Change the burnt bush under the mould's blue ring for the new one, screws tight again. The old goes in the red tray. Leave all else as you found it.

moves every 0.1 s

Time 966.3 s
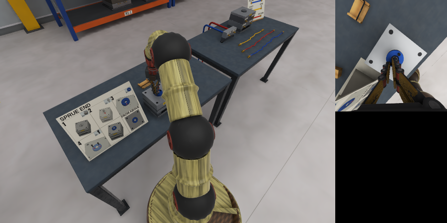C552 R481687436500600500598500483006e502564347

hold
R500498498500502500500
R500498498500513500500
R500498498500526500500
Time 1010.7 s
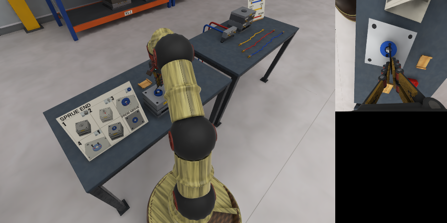C552 R489681448507599512417499556004e504564347

R513498488500530500500
R512498487499530499500
R511498486499530499500
R510498485499530499500
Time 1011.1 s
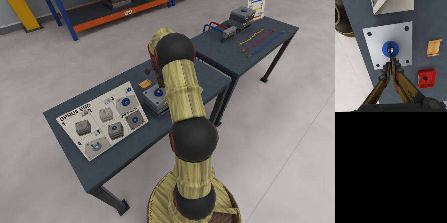C552 R493681444511599509445499583005e505563346

R508498484499530500500
R507498483499530500500
R506498482498530500500
R505498481498530500500
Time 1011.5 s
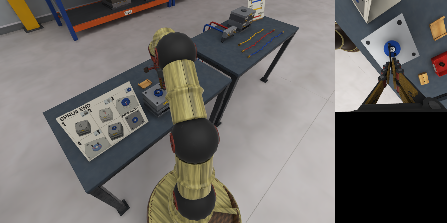C552 R495681439513599504480498598006e505562344

R503498482498528500500
R502498483499525500500
R501498485498520500500
R500498486498516500500
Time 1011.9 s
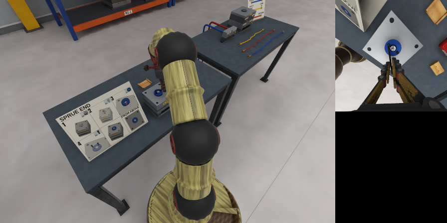C552 R495681435513599501507498600006e505562342

R500498489498511500500
hold
hold
hold
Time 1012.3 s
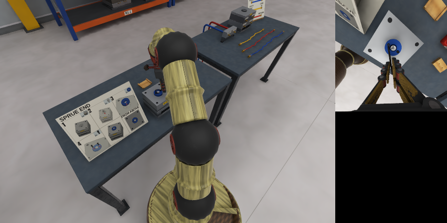C552 R495681434513599500514498599006e505561342

R500498490498508500500
R499499487498513500500
R498499484499519500500
R496499482498524500500
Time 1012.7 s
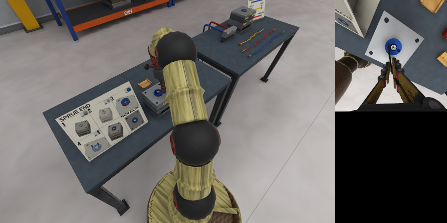C552 R495681431513599498531498595006e505561341

R495499481498526500500
R494499482498526500500
R492499482498527501500
R491499482497527501500
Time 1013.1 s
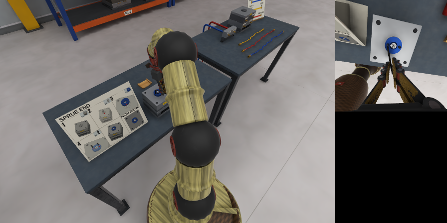C552 R493681428512599495557498582007e504560340

R490499483497525501500
R490499485498521501500
R490499487498518501500
R490499488498515501500
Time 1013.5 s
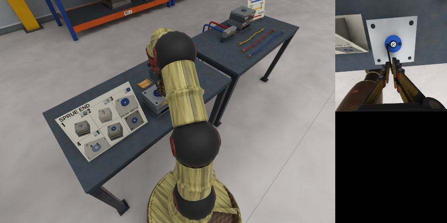C552 R490681425509599492577498564008e503560340

R492499490498510501500
hold
R494499492
hold
R495499492498501501500
